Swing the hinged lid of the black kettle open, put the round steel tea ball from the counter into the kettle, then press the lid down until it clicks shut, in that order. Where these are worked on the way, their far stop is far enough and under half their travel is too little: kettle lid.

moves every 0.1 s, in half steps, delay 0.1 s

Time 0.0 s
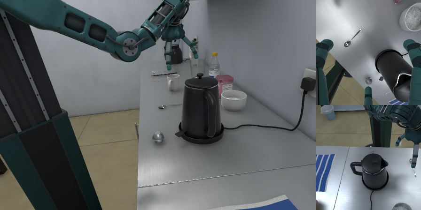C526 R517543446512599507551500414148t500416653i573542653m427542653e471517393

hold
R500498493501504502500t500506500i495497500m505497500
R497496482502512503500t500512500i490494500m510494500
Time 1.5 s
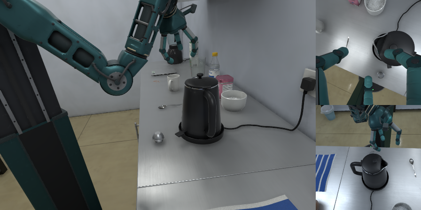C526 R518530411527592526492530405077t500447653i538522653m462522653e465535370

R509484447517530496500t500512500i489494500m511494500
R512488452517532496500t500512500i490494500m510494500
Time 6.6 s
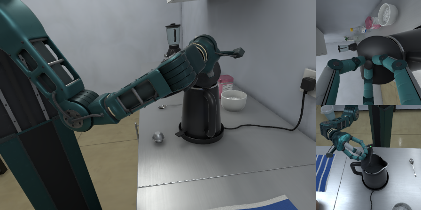C526 R534536388528539588441579484017t500484652i515509653m486508652e446549346

R502500472529498506500
R503502476526498506500
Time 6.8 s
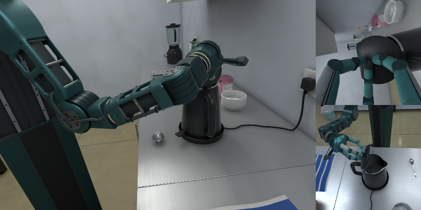C526 R534535385527528592440579493017t500484651i515509653m486508652e446549345

R500504480522498504500
R501504484517498503500
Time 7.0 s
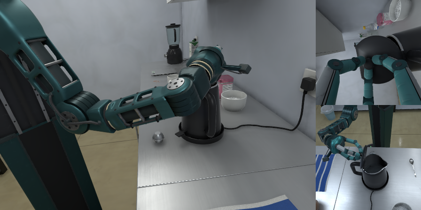C526 R535535383526519595438578501017t500484651i515509653m486508652e445549344

R501504487512498504500
R500502490510500503500
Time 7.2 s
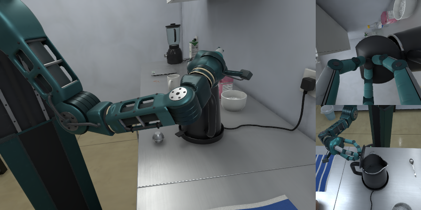C526 R535535381525512596438578507017t500484651i515509653m486508652e446548344

R501502494504500502500
hold
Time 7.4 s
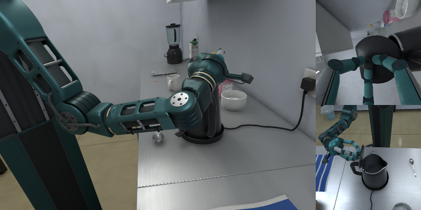C526 R535535380525508596437577510017t500484651i515509653m486508652e446548344

R499500498
Rt500513494i478489487m520489488
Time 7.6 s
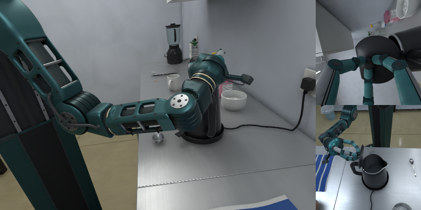C526 R535535380525508596437577510017t500484651i515509653m486508652e446548344

Rt500512495i479489488m519490489
Rt500506497i490495495m509495495
Rt500499500i501500500m501500500
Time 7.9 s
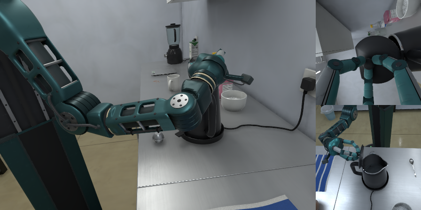C526 R535535380525508596437577510017t500484651i515509653m486508652e445548344

R499500496m499500500
R498500494t500499500i501501500m499501500
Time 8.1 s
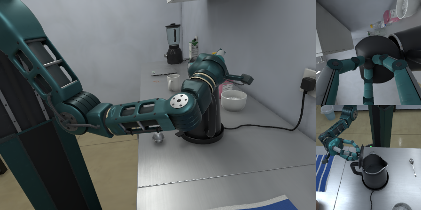C526 R535535380525508596437577510019t500483652i516509654m485509653e445548343

R498500494t500498500i501501500m498501500
R497498492t500497499i503501499m498501499
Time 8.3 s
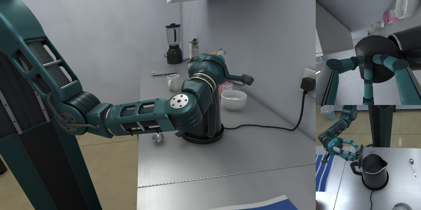C526 R535535379525508596436577510022t500482652i517510654m484509653e446548343

R496498488t500490500i508505499m492505499
R496498483t500485501i512507499m488507500
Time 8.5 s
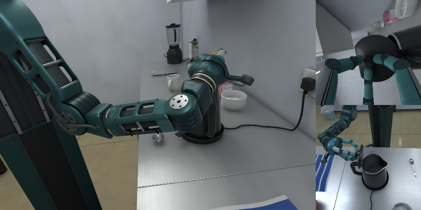C526 R534535378525508597436577510024t500480651i518511653m483510652e445548343

R490500473496500498500t500483501i514508499m485509500
R483502463492502496500t500490501
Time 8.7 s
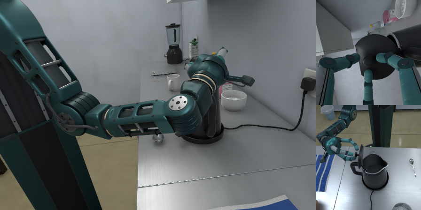C526 R534535376525509596436577509043t500469652i526515653m475514652e445548342

R473506458484502494500t500495500
R463514458477502492500i502501500m498501500
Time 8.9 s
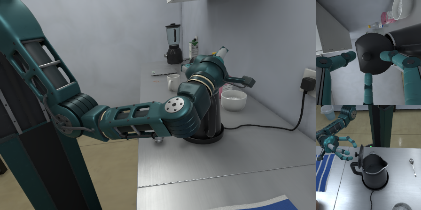C526 R532536372526512596438578507058t500462653i532519652m468518652e444549341

R454524466470502492500
R445532478465502493500
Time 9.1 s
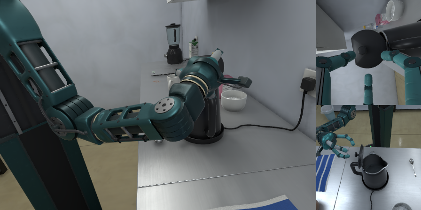C526 R527538367527520594441580500060t500462652i533519652m467519652e442549340

R439540490465500496500
R438546500463498497500
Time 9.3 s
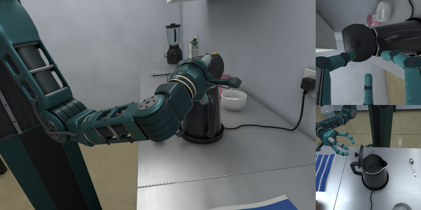C526 R521542365529532590443581490060t500462652i533519652m467519652e438551340

R438550510463496499500
R437554518464496501500
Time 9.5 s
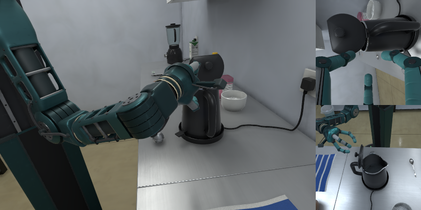C526 R514548365529544585444580478060t500462652i533519652m467519652e433553342

R435558526464496501500
R436558534464494501500
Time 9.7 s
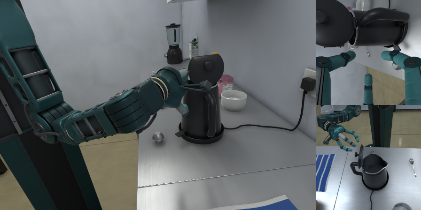C526 R507554367528555579443576467060t500462652i533519652m467519652e427554345

R438560537462494502500
R439562539462492502500
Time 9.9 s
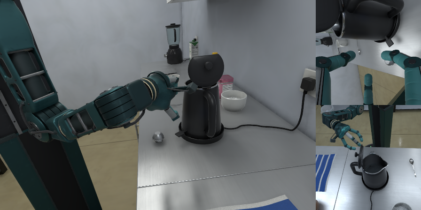C526 R501561371526566571444570456060t500462652i533519652m467519652e420555348

R447562536467492502500
R456562531470492499500
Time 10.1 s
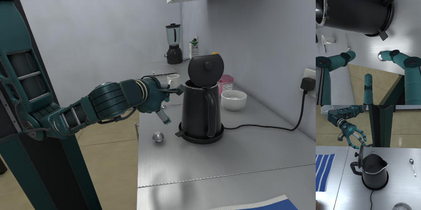C526 R494568375524575562445563445060t500462652i533519652m467519652e414556352

R467560526473494500500
R476556522477494499500
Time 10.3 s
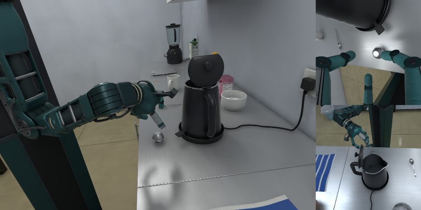C526 R490575378523581553447556437060t500462652i533519652m467519652e408556354

R487550516483496497500
R496542512490498497500
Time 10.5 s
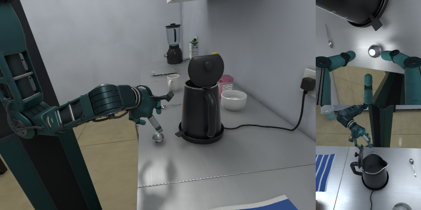C526 R487581380522585547448551432060t500462652i533519652m467519652e404556355

R501528509
R501512504498500501500
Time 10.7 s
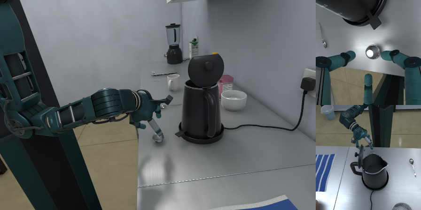C526 R487585381523586545449550430060t500462652i533519652m467519652e401555355

hold
hold
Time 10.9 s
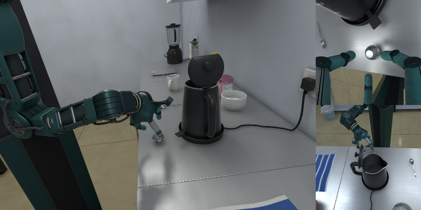C526 R487586381522587544449549430060t500462652i533519652m467519652e401555355

R500502500
R503516508
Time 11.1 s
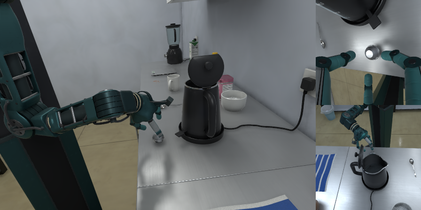C526 R487586381522587544449549430060t500462652i533519652m467519652e401555355

R506532515
R506544518
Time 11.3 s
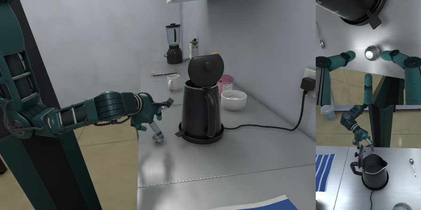C526 R488588382522587544449549430060t500462652i533519652m467519652e401555355

R507546517
R506542513
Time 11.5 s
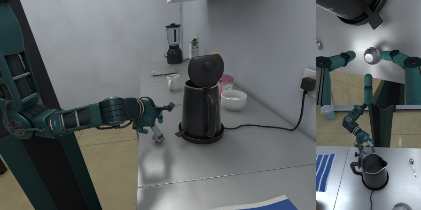C526 R488593384522587544449549430060t500462652i533519652m467519652e401555354

R504536509
R502526506
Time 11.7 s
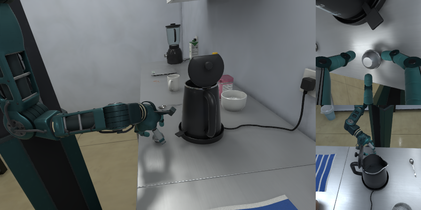C526 R489598385522587544449549430060t500462652i533519652m467519652e401555354

R501518504
R501510502
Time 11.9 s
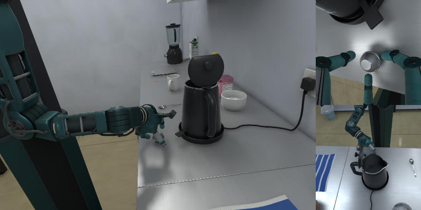C526 R489600386522587544449549430060t500462652i533519652m467519652e402555354

hold
hold
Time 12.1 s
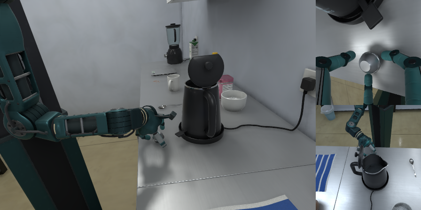C526 R489601386522587545449549430060t500462652i533519652m467519652e402555354

Rt500503500i498499500m502499500
Rt500508500i493496500m507496500
Rt500512500i490494500m510494500
Rt500511500i490494500m510494500
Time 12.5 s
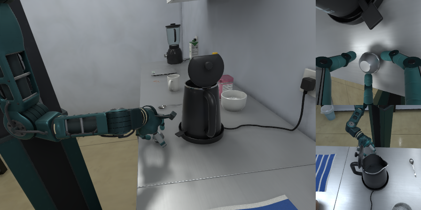C526 R489601386522587544449549430055t500465652i531518652m469518652e402555354

Rt500502499i497498499m503499499
Rt500505498i493496497m507496497
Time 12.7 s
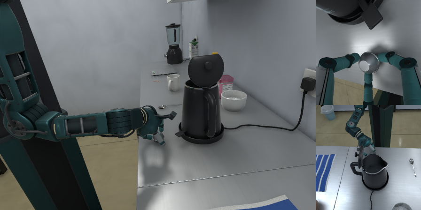C526 R489601386522587544449549430041t500472653i525515653m475515652e402555354

Rt500510496i487493494m513493494
Rt500512495i485491493m515491493
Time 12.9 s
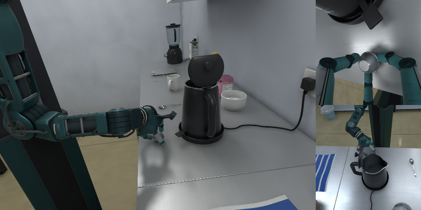C526 R489601386522587544449549430041t500472652i525514652m475514652e402555354

R500496500
R500478500i486492494m514492494
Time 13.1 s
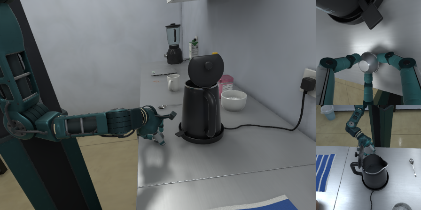C526 R489601386522587544449549430039t500473652i524514652m476514651e402555354

R500456500499498498500t500510496
R501436504499494498500
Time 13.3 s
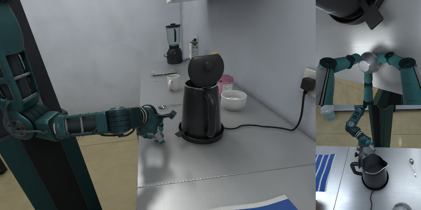C526 R489599386522587544449549430038t500473651i524514651m476514651e402555354

R504420512498492497500
R511408522495488496500
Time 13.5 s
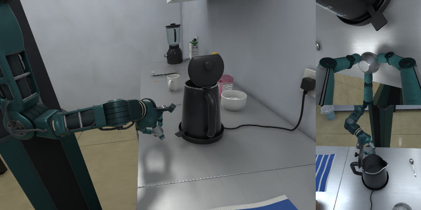C526 R489593386522587544451549428038t500473651i524514651m476514651e402555354

R516402530493482493500
R522404538491480491500
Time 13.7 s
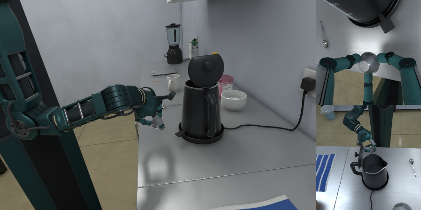C526 R490583389522587544454549426038t500473651i524514651m476514651e405556353

R527406545490478490500
R534408547487478489500
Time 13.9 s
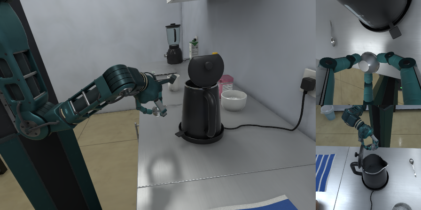C526 R492572393522588542462547421038t500473651i524514651m476514651e412556353

R540412550485480489500
R549416548483484490500
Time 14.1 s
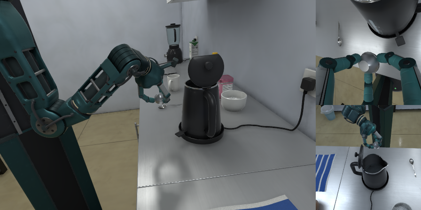C526 R496562398522589540470545416038t500473651i524514651m476514651e423555354

R558420547481486491500
R569430542480488492500
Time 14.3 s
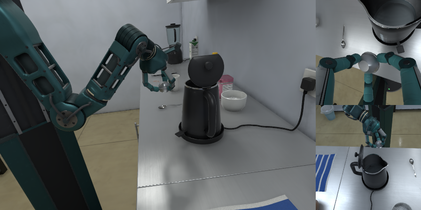C526 R501553403523591535477540411038t500473651i524514651m476514651e436552358

R576440534477492495500
R579454522474496499500
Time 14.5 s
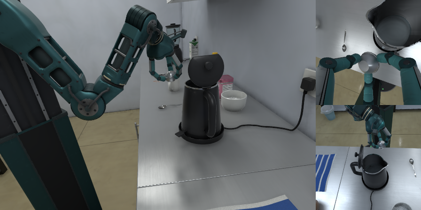C526 R508546407524592529483534407038t500473651i524514651m476514651e448547363

R579468510472500503500
R569484497473500507500
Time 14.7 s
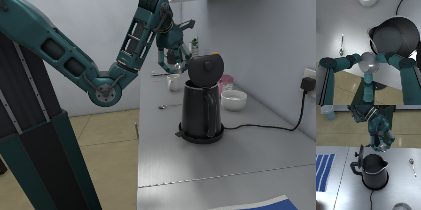C526 R517540410524595520484524404038t500473651i524514651m476514651e459540368

R562498488474500509500
R552514480477502509500
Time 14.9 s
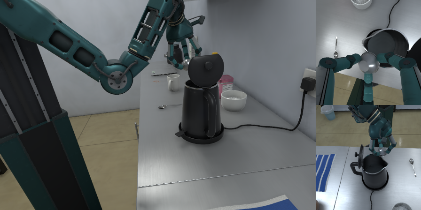C526 R525539410522597510484514402038t500473651i524514651m476514651e467533372

R540522477481502508500
R526526474485500506500
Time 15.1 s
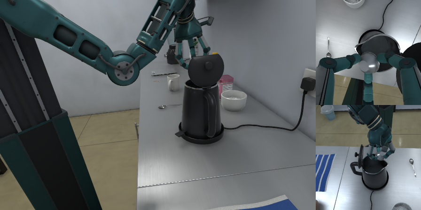C526 R531540407518598501483504402038t500473651i524514651m476514651e471528373

R518524477491500504500
R508514487494500502500
